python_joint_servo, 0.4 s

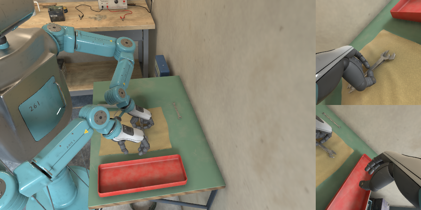R joints 81 31 -74 106 52 -76 49, 521 -60 123, 0 0 -100, 91 42 0, 33, tips 15 23 124, 21 71 125, 4 71 125. L joints 79 34 -96 112 35 -93 109, 483 150 3, 0 0 -100, -90 -44 0, 3, tips 18 -32 107, 19 -56 107, 7 -44 64. Torso joints 332. Base. Camera 724 -516 788, -19 72 -67, 96 28 3
right.servo_j([1.421, 0.532, -1.296, 1.851, 0.915, -1.333, 0.849])
right.gripper.move(0.033)
right.move_thumb(0.015, 0.023, 0.124)
right.move_index(0.021, 0.071, 0.125)
right.move_middle(0.004, 0.071, 0.125)
left.servo_j([1.375, 0.587, -1.677, 1.959, 0.613, -1.621, 1.903])
left.gripper.move(0.003)
left.move_thumb(0.018, -0.032, 0.107)
left.move_index(0.019, -0.056, 0.107)
left.move_middle(0.007, -0.044, 0.064)
torso.move(0.332)
base.move(0.000, 0.000, 0.000)

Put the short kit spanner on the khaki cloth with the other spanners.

right.move_thumb(0.015, 0.023, 0.125)
left.servo_j([1.431, 0.605, -1.661, 1.993, 0.672, -1.645, 1.888])
left.gripper.move(0.012)
left.move_thumb(0.018, -0.027, 0.106)
left.move_index(0.018, -0.066, 0.107)
left.move_middle(0.007, -0.044, 0.072)
